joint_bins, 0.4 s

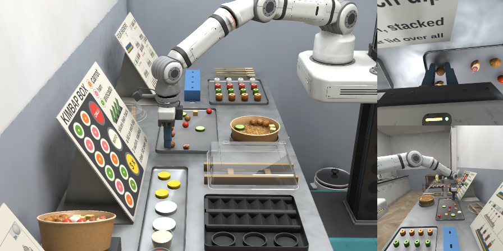R joints -37 72 46 1 61 38, 646 463 24, 1 0 -100, -1 -100 0, 21. Torso joints 539. Base. Camera 558 1808 664, 2 -92 -40, -100 -2 0

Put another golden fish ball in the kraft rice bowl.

128 124 130 128 130 128 41 128 128 128 128
